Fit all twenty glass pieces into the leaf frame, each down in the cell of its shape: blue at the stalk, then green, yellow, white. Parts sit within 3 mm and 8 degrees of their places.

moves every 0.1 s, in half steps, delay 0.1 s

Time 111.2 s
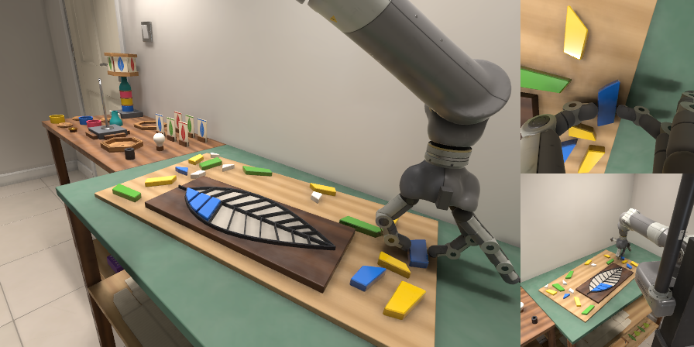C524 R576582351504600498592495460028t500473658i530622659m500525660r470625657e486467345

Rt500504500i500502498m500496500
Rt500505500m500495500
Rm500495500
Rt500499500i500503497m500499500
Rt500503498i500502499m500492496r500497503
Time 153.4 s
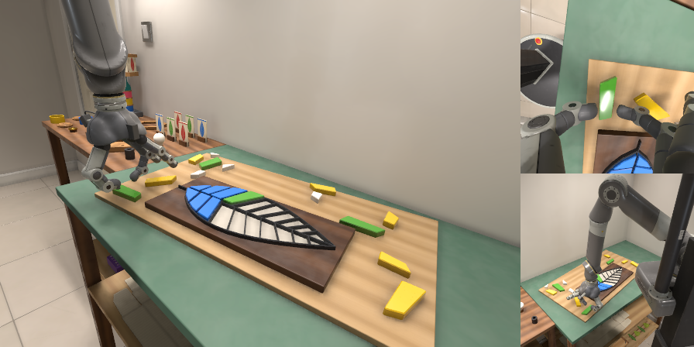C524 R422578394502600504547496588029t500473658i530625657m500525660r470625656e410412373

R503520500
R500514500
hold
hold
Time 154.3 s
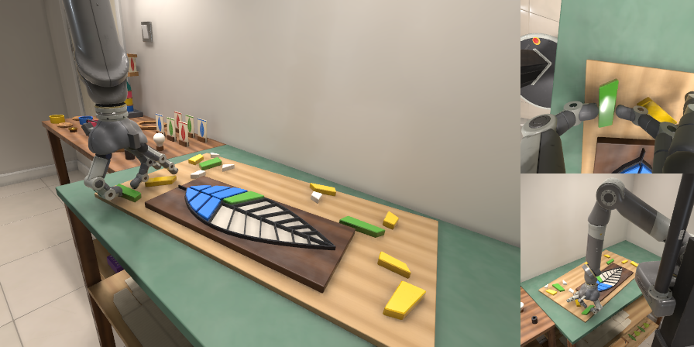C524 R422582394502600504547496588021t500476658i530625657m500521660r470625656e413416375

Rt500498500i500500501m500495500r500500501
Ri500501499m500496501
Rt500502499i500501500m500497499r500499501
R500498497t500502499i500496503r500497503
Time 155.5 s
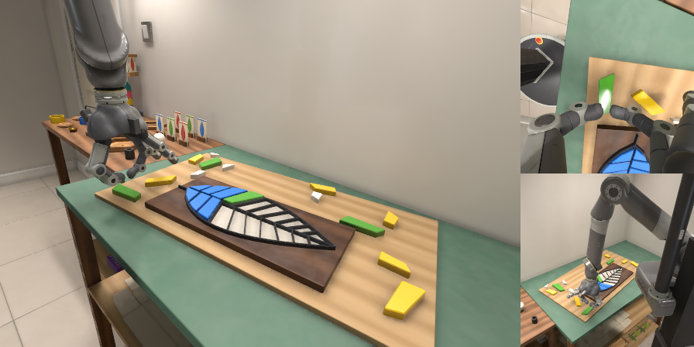C524 R423574394502600504546495589008t500482657i530622659m500513659r470623658e410409371

Rt500501501i500502499m500502502r500502499
Rm500502501
hold
hold
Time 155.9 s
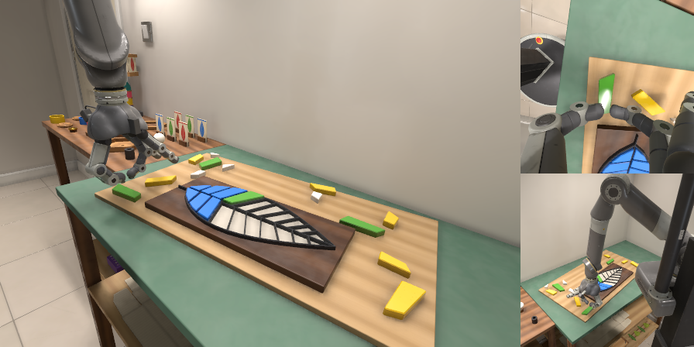C524 R423574394502600504546496589008t500483658i530624657m500514660r470625656e410409371

R500490500t500494500i500501499m500506500
R500484500t500492500m500508500
R500494497
R503506494
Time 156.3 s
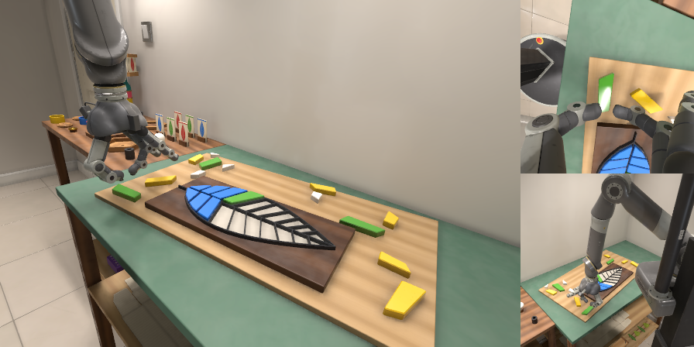C524 R423573394502600504546495589022t500477658i530623658m500521660r470625657e409408370

R504516493
R503522494
R500520497
R500516500
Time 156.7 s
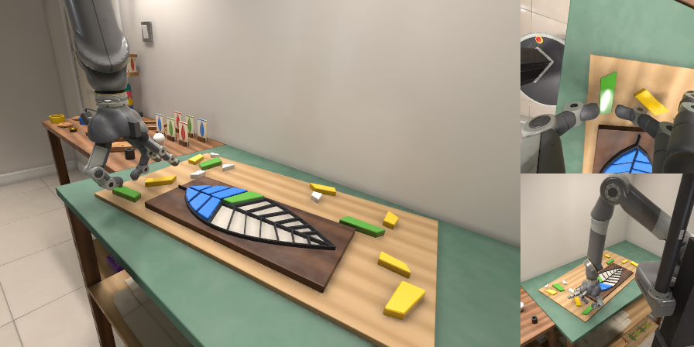C524 R424576393502600504546496589024t500475658i530623658m500523660r470625657e412410371

hold
hold
hold
hold
hold
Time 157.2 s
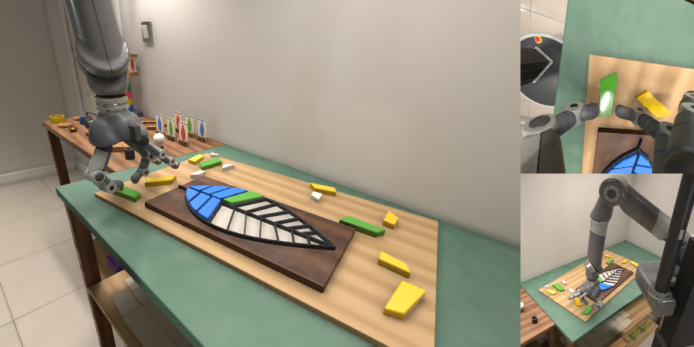C524 R424578393502600504546496589024t500475658i530623658m500523660r470625657e413412372

hold
R497504500
R496508502
R493510504
R493510504
R496512502
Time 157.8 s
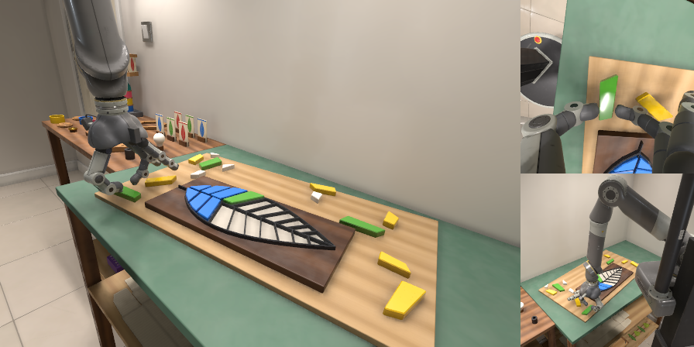C524 R423579394502600504546496589024t500475658i530623658m500523660r470625657e413413373

R499514501
R500512500
R501506499
R500502500
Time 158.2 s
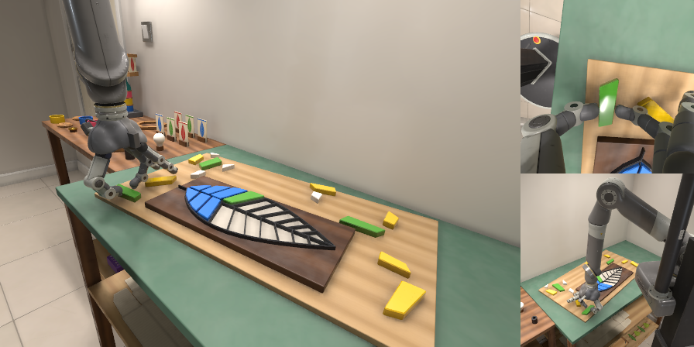C524 R422582394502600504546496589024t500475658i530623658m500523660r470625657e414416375

hold
hold
hold
Rt500507500m500495500
hold
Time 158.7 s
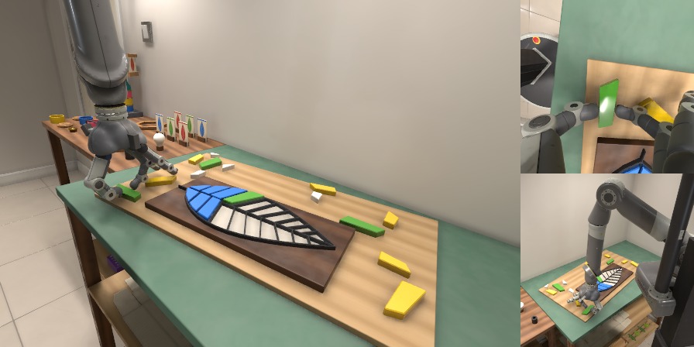C524 R422582394502600504546496589024t500475658i530623658m500523660r470625657e414416375

Rm500495500
Rt500501499i500501499m500496498
Rt500505496i500498501m500488494r500496503
Rt500510494i500495505m500482490r500493506
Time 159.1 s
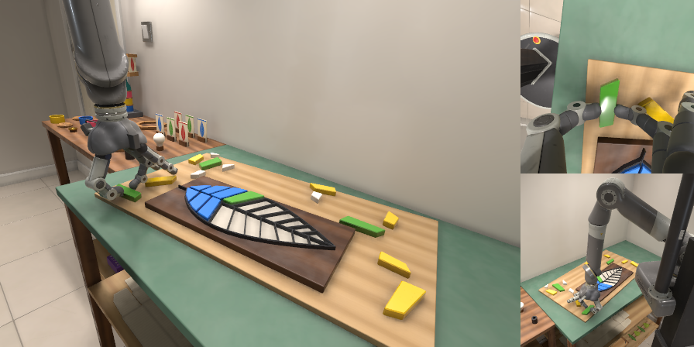C524 R422582394502600504546496589019t500478659i530623658m500521661r470625657e414416375

R501496499t500512493i500492506m500480488r500493506
R501488499i500493506r500492506
R500478500t500513493i500492506m500480489r500492506
R499466499i500492505r500492506
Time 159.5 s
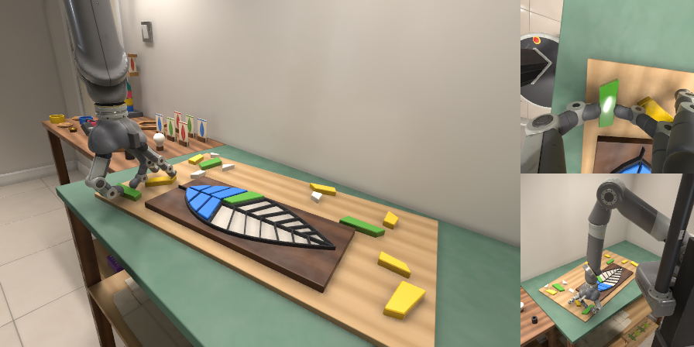C524 R422581394502600504546495589019t500478659i530614666m500520661r470617664e414415374

R506460497499498499500i500493505r500492505
R518458495500494500500i500495503r500492505
R541464495500486500500i500496502r500494504
R569470488499474501500i500499500r500493504
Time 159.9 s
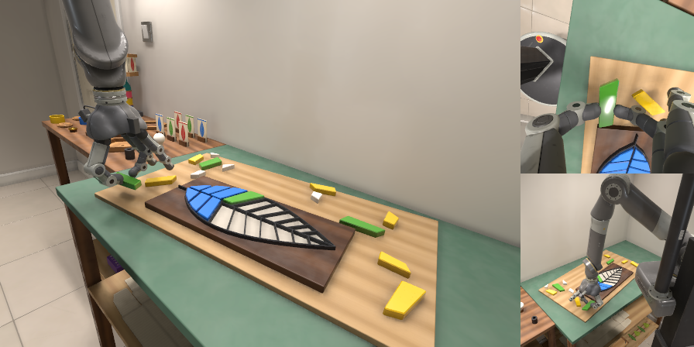C524 R425572394502600504543495590019t500478659i530605672m500520661r470606671e412406369

R590474486499466501500i500498501r500496502
R606478484500460500500i500496502
R614484481500456500500r500498501
R617492481500456500500
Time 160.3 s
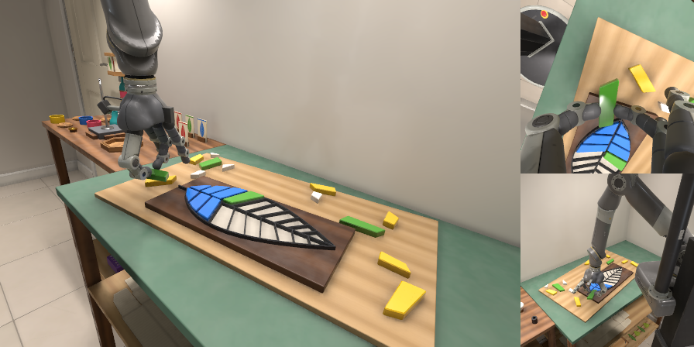C524 R442567391501600504520496598019t500478659i530602673m500520661r470601674e425404364

R616498483500458500500t500513492i500497501r500497501e580510474
R616502483499458499500e577516474
R616508483499456499500i500497501r500498501e581522470
R617512481501456499500i500497501r500497501e583528468
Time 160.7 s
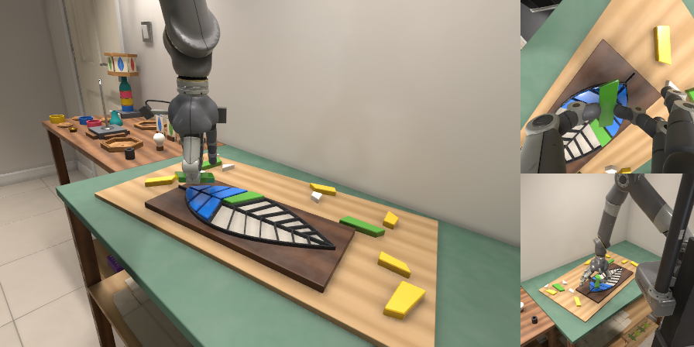C524 R468566387499600504486496599019t500478659i530598675m500520661r470598675e444405358

R610516483501460499500
R596520486501464499500
R572520488500472500500
R549516492500482500500
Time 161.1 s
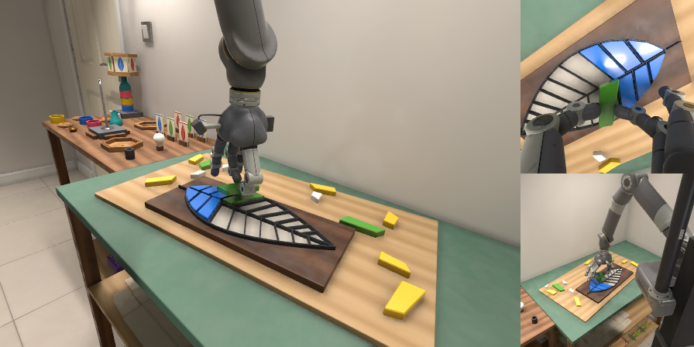C524 R495571383498600503453496588019t500478659i530595676m500520661r470595676e464414350

R525508496501490499500
R507502498
hold
hold
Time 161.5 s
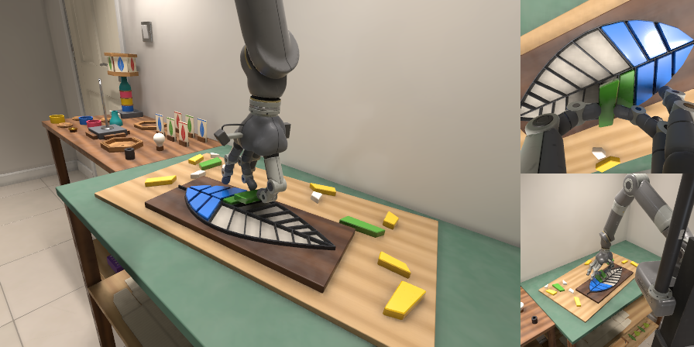C524 R499572382498600504447496585019t500478659i530595676m500520661r470595676e467416349

R500500500
Ri500512494r500512494
hold
Ri500511494r500511494
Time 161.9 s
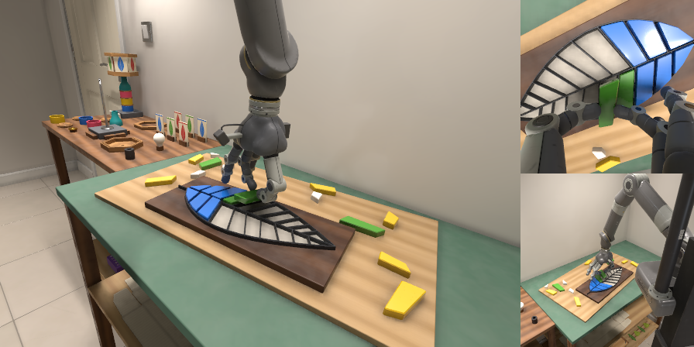C524 R499573382498600504448496585019t500478659i530601673m500520661r470601673e467416349

Ri500511493r500511493
Ri500511493r500511493
Ri500511492r500511492
Ri500510492r500510492
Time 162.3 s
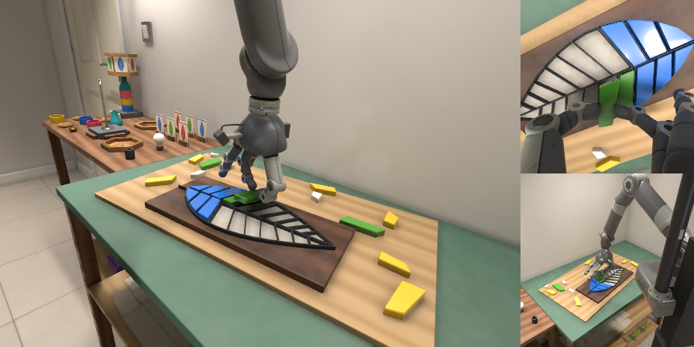C524 R499573382498600504448496585019t500478659i530615665m500520661r470615665e467416349

Ri500509492r500510492
hold
hold
R500504500
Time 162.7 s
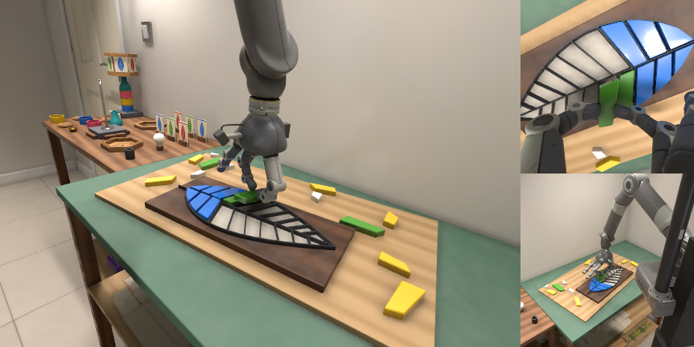C524 R499573382498600504448496585019t500478659i530625657m500520661r470626656e467416349

R501510501
R501514501
R500514500
R500514500
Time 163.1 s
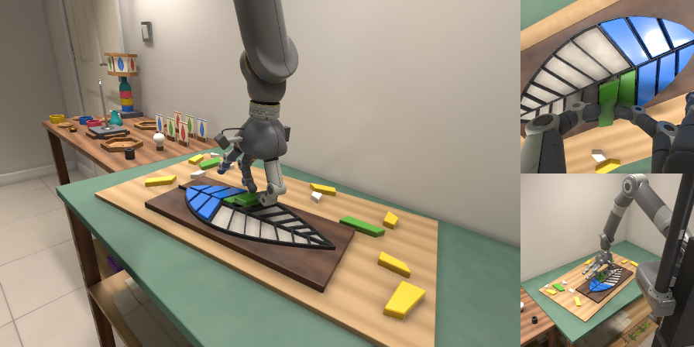C524 R500575383498600504448496585019t500478659i530625656m500520661r470626656e468418349

R500512500
R500510500
R500506500
hold
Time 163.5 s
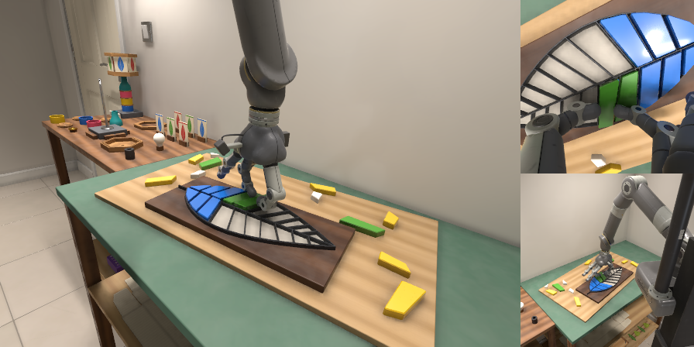C524 R500578383498600504448496585019t500478659i530625656m500520661r470626656e468420350

hold
R500502500t500510494i500501500m500485492r500501499
Rt500503498m500494498r500500499
R500500500t500499500m500501500r500499500
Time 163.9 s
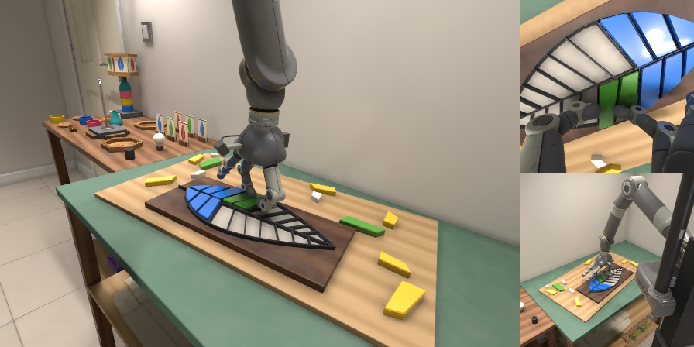C524 R500578383498600504448496585019t500478659i530626655m500520661r470626656e469420350

Rt500498500i500499501m500502500r500501500
Rt500497500m500503500r500499502
Rm500503500r500498503
Rr500499501
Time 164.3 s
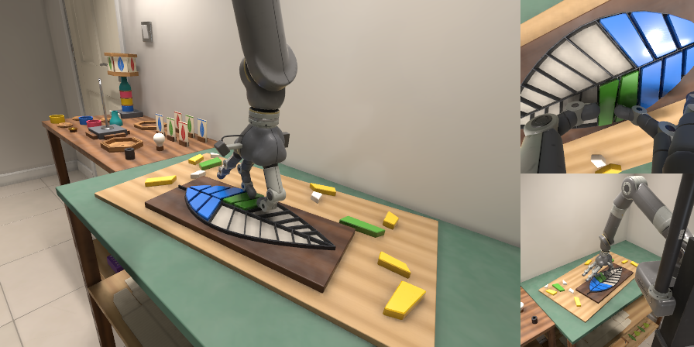C524 R500578383498600504448496585023t500476659i530626656m500522660r470626656e469420350

Rm500502500r500501499
R500498500r500502498
R500492500
R501482499m500499500
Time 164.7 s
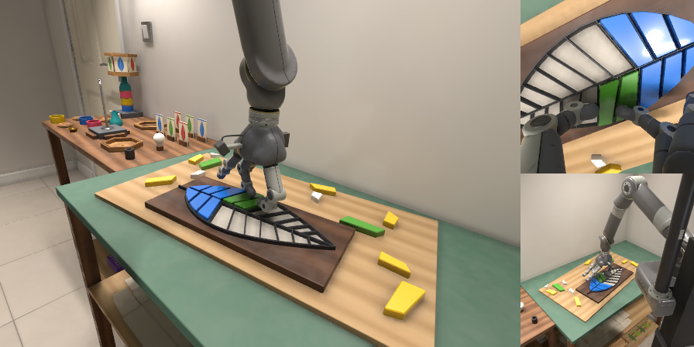C524 R500577383498600504448496585026t500475659i530626656m500524660r470623658e469420350

R511474497500506500500r500502498
R525468494500514500500i500499501
R548468490499526501500t500500499
R570472484499538501500t500501499
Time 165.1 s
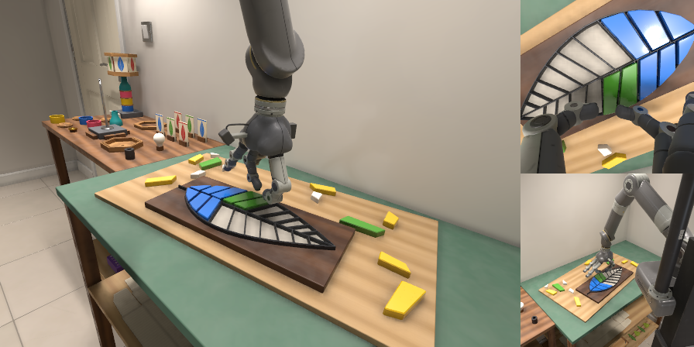C524 R505571381498600504458496591025t500475658i530625656m500523660r470623659e468416348

R589484482500548500500e517514491
R599496480500554500500r500503497e523530497
R601502480500556500500e527540501
R604504480500556500500e528544499
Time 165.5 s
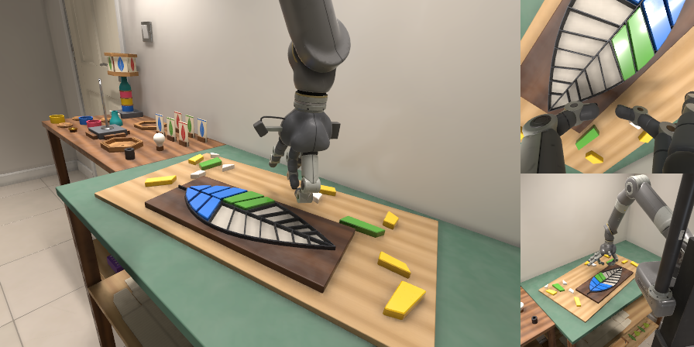C524 R527569377499600504497496600024t500475658i530625657m500523660r470622659e473422346

R603508479501556499500e531552499
R600510479501556499500e530558501
R590512481501550499500
R577514482501542499500
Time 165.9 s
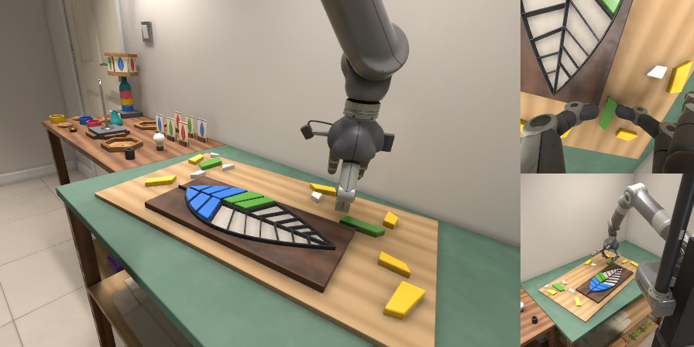C524 R546570373501600504534496594024t500475658i530625657m500523660r470622659e478431346

R555514489501530499500
R532510495500518497500
R514504497
hold
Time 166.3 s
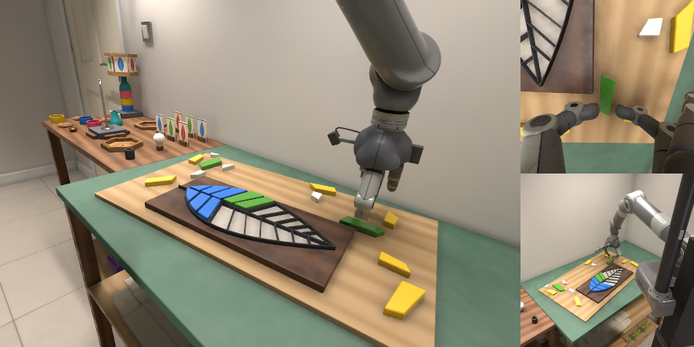C524 R557573371502600504553496585024t500475658i530625657m500523660r470622659e482442346

hold
R500500500500500500500
hold
hold
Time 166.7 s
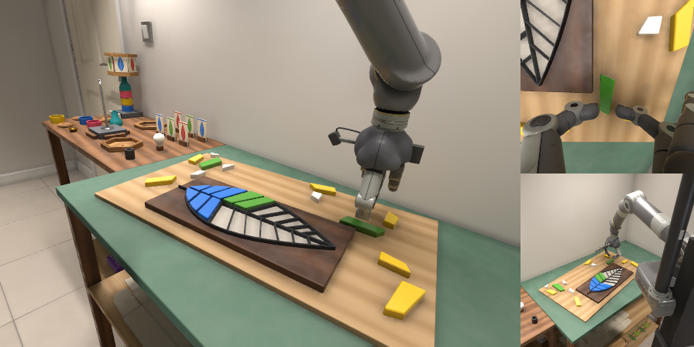C524 R557573371502600504553496585024t500475658i530625657m500523660r470622659e482442346

hold
R500508500
R500516500
R497522500
R497524500
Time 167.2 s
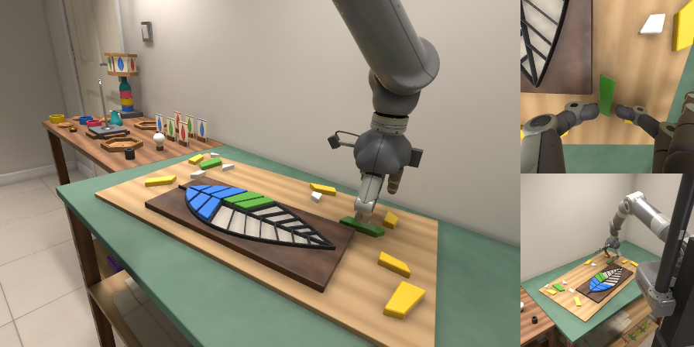C524 R557575371502600503553496585024t500475658i530625657m500523660r470622659e483443346

R500524500
R501526501
R500522500500502500500
R499514499
